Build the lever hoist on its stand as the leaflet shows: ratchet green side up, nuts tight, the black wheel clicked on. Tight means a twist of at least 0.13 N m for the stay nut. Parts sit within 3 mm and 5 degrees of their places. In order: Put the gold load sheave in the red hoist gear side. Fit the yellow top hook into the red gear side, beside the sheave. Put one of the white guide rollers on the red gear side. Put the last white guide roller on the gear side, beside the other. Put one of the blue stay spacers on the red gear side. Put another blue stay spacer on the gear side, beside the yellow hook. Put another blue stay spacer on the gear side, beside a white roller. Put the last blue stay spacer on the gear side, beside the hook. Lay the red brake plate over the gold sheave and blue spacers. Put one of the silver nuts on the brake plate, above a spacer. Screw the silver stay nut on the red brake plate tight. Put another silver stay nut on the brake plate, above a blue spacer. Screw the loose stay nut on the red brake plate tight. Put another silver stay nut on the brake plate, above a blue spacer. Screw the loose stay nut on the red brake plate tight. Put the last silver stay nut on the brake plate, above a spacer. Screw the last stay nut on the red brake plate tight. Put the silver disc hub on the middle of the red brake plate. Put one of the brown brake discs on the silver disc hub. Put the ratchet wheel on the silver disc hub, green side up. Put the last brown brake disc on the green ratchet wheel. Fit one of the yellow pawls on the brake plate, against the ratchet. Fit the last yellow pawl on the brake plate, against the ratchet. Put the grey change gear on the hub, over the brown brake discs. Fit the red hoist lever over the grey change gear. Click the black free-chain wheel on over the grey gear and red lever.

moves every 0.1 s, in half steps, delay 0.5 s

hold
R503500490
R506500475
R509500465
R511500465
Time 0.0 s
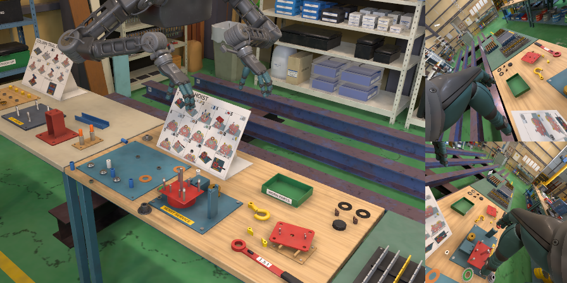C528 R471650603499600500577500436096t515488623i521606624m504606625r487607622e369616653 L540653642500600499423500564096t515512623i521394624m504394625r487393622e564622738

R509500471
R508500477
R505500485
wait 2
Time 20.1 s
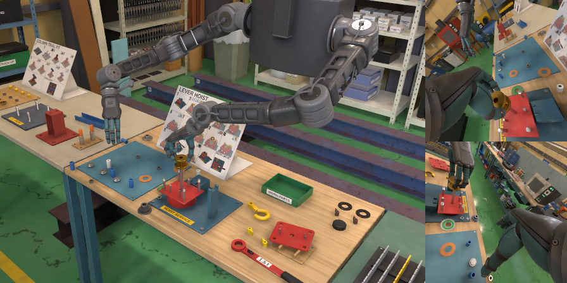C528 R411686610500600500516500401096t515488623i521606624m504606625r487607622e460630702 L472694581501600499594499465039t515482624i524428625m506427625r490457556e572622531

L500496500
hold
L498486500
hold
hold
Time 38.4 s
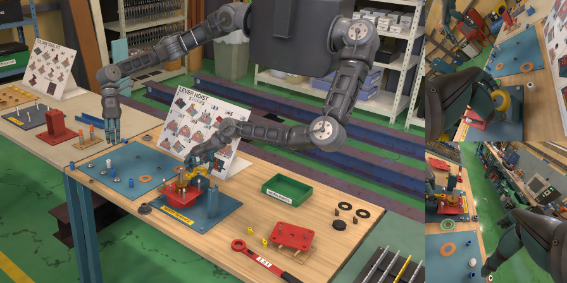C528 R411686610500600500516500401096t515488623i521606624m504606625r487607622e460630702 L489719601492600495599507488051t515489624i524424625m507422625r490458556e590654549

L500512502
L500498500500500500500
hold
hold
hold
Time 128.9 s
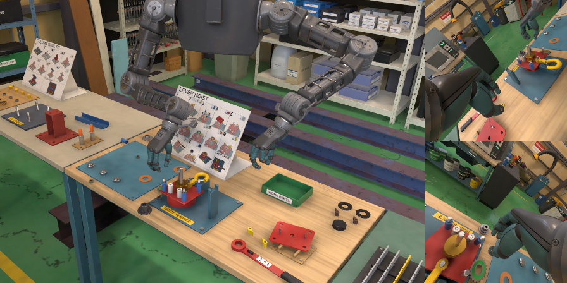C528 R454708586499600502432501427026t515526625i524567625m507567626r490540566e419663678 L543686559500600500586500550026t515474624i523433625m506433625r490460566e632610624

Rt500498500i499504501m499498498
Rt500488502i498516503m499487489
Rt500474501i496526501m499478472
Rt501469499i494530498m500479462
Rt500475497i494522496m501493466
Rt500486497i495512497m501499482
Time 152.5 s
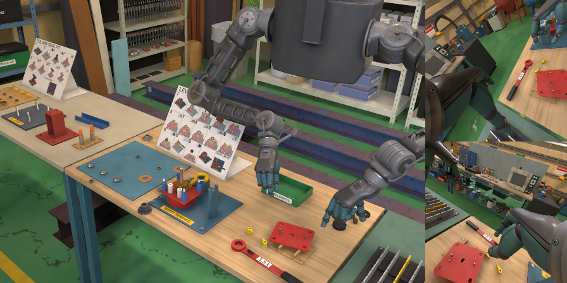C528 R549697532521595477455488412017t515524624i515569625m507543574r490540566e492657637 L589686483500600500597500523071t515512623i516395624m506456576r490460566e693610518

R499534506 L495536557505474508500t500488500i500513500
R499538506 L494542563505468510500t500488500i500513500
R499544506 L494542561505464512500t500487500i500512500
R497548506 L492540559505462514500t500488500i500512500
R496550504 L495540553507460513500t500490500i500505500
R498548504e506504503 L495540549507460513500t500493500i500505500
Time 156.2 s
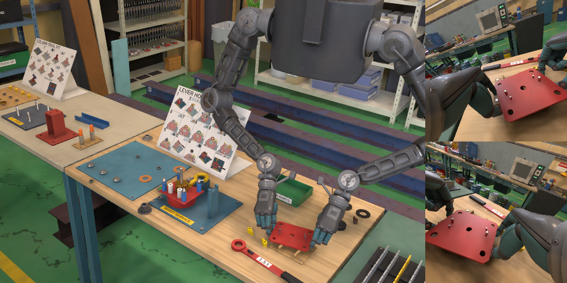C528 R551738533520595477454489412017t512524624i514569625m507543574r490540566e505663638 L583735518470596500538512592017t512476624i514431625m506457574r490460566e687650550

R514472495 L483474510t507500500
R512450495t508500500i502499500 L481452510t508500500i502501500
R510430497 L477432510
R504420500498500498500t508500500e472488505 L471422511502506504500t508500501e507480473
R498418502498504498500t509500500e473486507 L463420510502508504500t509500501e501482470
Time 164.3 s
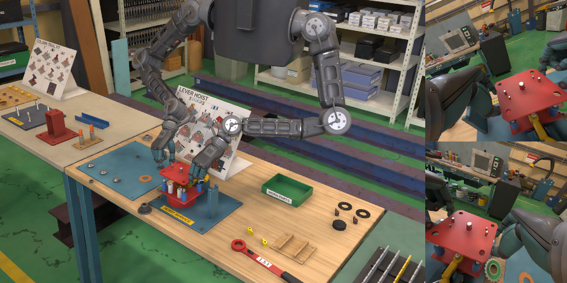C528 R458711591516595473435489425014t513527624i514569626m507543569r490541561e429645703 L486708569473596506557511581016t510474624i514429626m506457573r490460565e605658583

R511506493t503500500i501497500m500500501 L487504515
R511506493 L485506513
R511506493i501498500 L485506513
R513506493t503499501 L487506515
R513506493 L487504515
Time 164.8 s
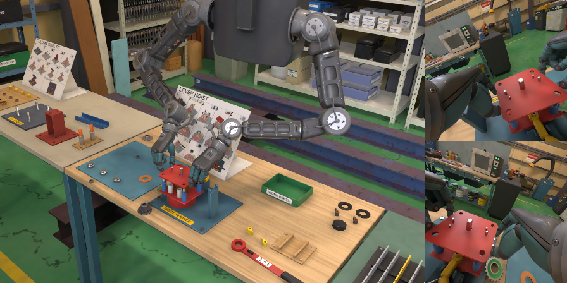C528 R458714591516595473435489425015t513527624i514570625m506543571r490541564e430646703 L486711569473596506558511581016t510474624i514429626m506457573r490460565e605659584

R513506493 L487506515
R511508493t502499500 L485508513
R511508493r500500501e501504492 L487508515e492500499
R511506493i501499500m500501501 L485506515
R511504491 L485504513
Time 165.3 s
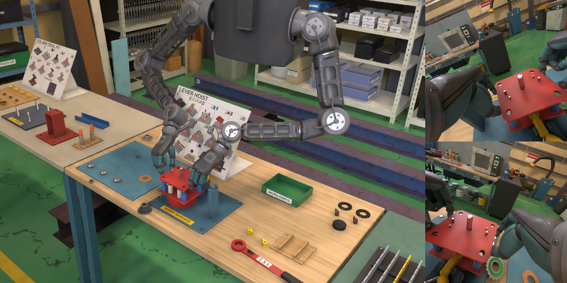C528 R458717591516595473435489425015t513526624i514569625m506543572r490541564e431647703 L486714569473596506558511581016t510474624i514429626m506457573r490460565e605659585

R511506493 L485506515
R511506491 L487504515
R511504493 L487504515
R498500500500500500500 L498500500500500500500
hold
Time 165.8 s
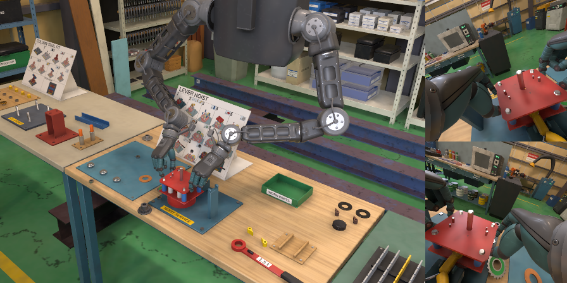C528 R458720591516595473435489425016t513525624i514569625m506543572r490541565e432648702 L486717569473596506558511581016t510474624i514429626m506457573r490460565e604659585

R500498500
hold
hold
hold
R493498507 L507498493
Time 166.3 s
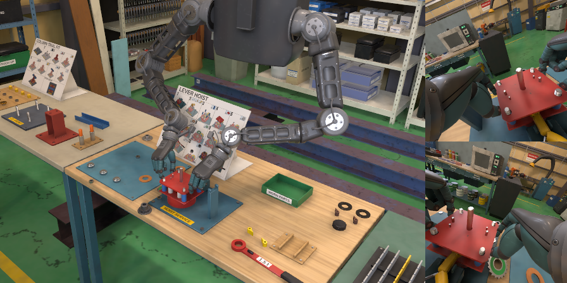C528 R458722591516595472435489425016t513525624i514569625m506544573r490541565e432649702 L486719569473596505557512581017t510475624i514430626m506457573r490460565e604660585

R483498514 L517496484
R479498516 L520498480
R483498514t500499500i499501500m500500501r500499501 L516498482t501500500i500500499m500500501r500500501
L511498487i499500500
Rr500500501 Li500499500r500500501
R500500500 L500500500m500500501
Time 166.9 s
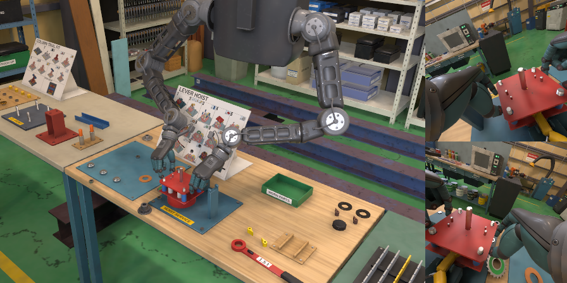C528 R457721592516595472435489425016t515525624i515569625m506544573r490541565e432648703 L487718567473596505558511581017t514475624i515431626m506456573r490460565e604660585

Li500501500
Li500501500
hold
R500496500 L500496500
R498476500 L500474500
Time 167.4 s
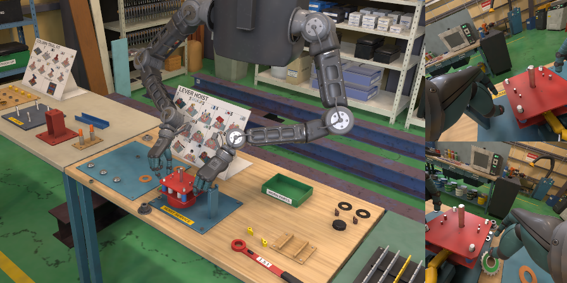C528 R455721594516595472435489425018t515524624i515570625m507544574r490540566e430646705 L490718564473596506558511581017t515475625i515430625m506457574r490460566e608658583

R494452499500498500500 L499446494500502500500
R475442492504490500500 L500426474498510498500e510470455
R454450484508482499500 L499422450496522496500
R442468479512476499500 L499432428495532492500
R444486481512476497500 L500450420495538492500
R448496485512478497500i500499500 L502466419493540493500
R452496486510480499500 L503472421493540493500
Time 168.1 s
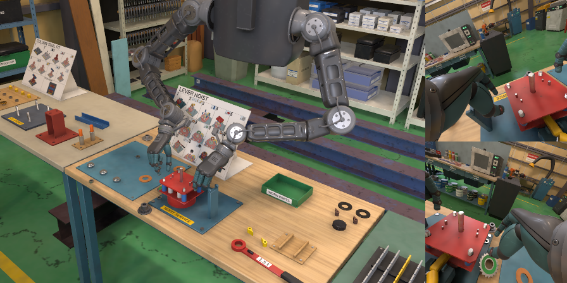C528 R454715594516595473436489424018t515524624i515570625m507544574r490540566e429644706 L490711564473596506558511580016t515475625i515430625m506457574r490460566e608657582

R463498489506486499500 L501476426493540493500
R471500491504490500500 L501478428493540493500
R484500496 L501482430493540493500
L499482430493540495500
L499482430495540494500
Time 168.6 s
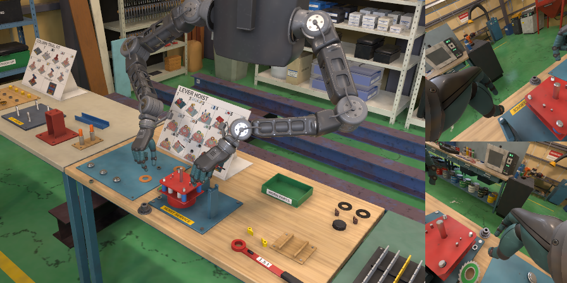C528 R441710590521597485451498413018t515524624i515570626m507544574r490540566e418633701 L490698547481598507580511559016t515475625i515430625m506457574r490460566e610643565

L501482430495540492500
L499482428493542493500
L499482426493540493500
L499484428493538495500
L501484428493534495500
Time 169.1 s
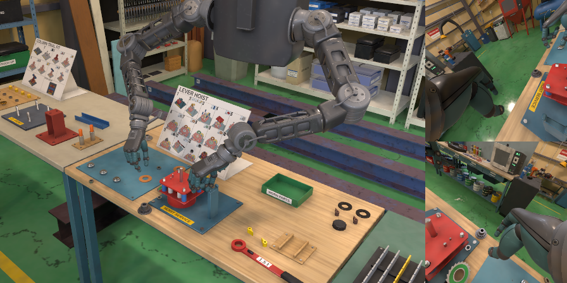C528 R436709589522597489457500410017t515524624i515569626m507544574r490540566e415629699 L491693528489599506596509528016t515475625i515430625m506457574r490460566e606629553

L502486434493528495500
L500488440496522496500
L499492452496516496500
L501494464498510498500
hold
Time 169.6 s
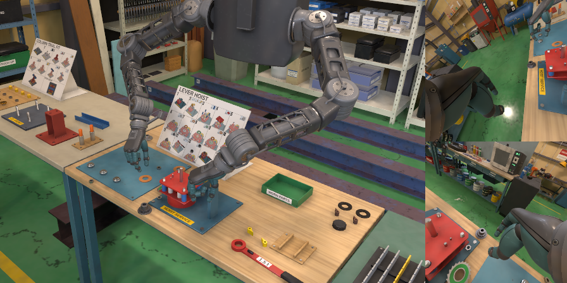C528 R436709589522597489456500410017t515524624i515569626m507544574r490540566e415629699 L492688510497600503600503494016t515475625i515430625m506457574r490460566e594624549

L501500494
hold
hold
hold
B499494500
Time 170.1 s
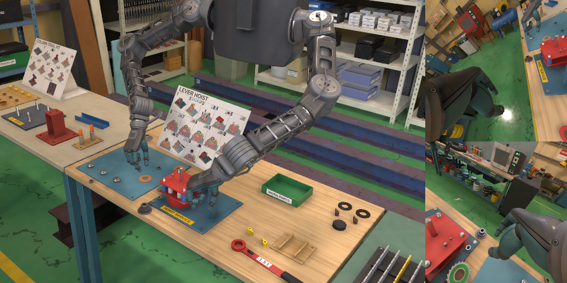C528 R436709589522597489456500410017t515524624i515569626m507544574r490540566e415630699 L492686498499600501598501479016t515475625i515430625m506457574r490460566e580621548

B498483500
B495469500
B493456500
B491446500
B490439499
B489434499
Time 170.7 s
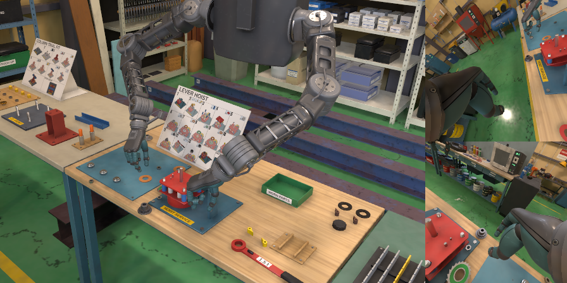C528 R436709589522597489456500410017t515524624i515569626m507544574r490540566e415629699 L492686498500600500598500479016t515475625i515430625m506457574r490460566e579621548

B489432500
B489432500
B490435500
B491441499
B491450500
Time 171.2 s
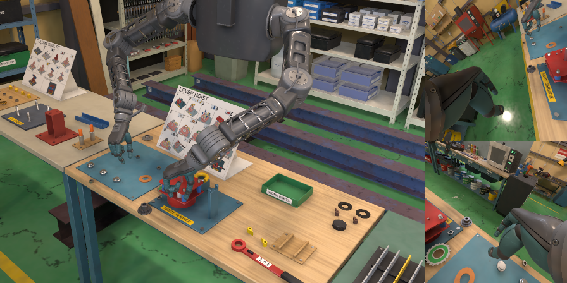C528 R416709606522597489456500410017t515524624i515569626m507544574r490540566e398629713 L472686514500600500598500479016t515475625i515430625m506457574r490460566e562621562

B493460500
B496472500
B498485500
B499496504
B500501514
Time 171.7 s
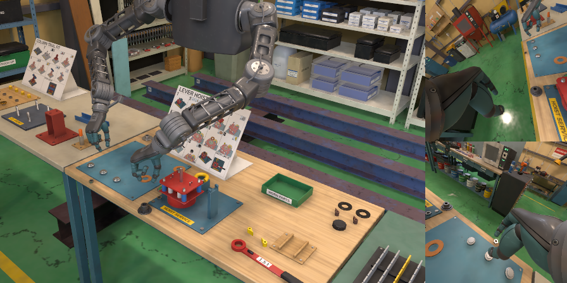C528 R390709627522597489456500410017t515524624i515569626m507544574r490540566e372629735 L446686535500600500598501479016t515475625i515430625m506457574r490460566e536621584

B500501528
B500500542
B500499555
B500499566
B500499574
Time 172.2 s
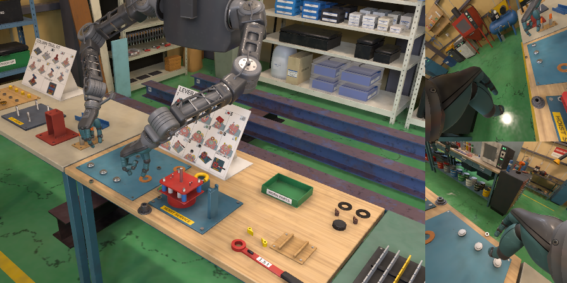C528 R383709633522597489457500410017t515524624i515569626m507544574r490540566e362629743 L440686542500600500598500480016t515475625i515430625m506457574r490460566e527621592

B500500579
B500500581
B500500580
B500500576
B500500569
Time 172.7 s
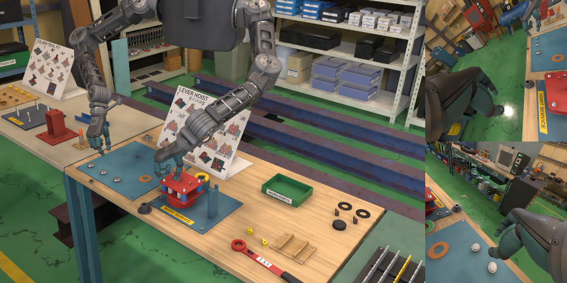C528 R398709615524597493473500404017t515524624i515569626m507544574r490540566e358629723 L469686535500600500600500497016t515475625i515430625m506457574r490460566e544621599

B500500559
B500500548
B500500535
B500500520
hold
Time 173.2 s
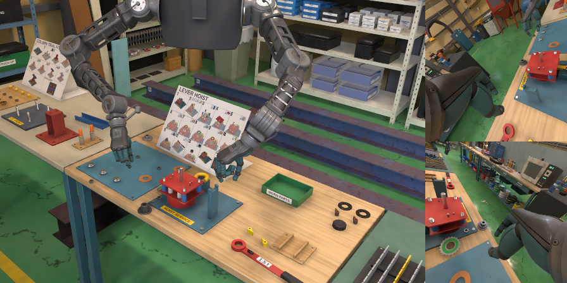C528 R426709594525597500500500400017t515524624i515569626m507544574r490540566e359630686 L517686536499600500597501524016t515475625i515430625m506457574r490460566e571621618

hold
hold
hold
hold
hold
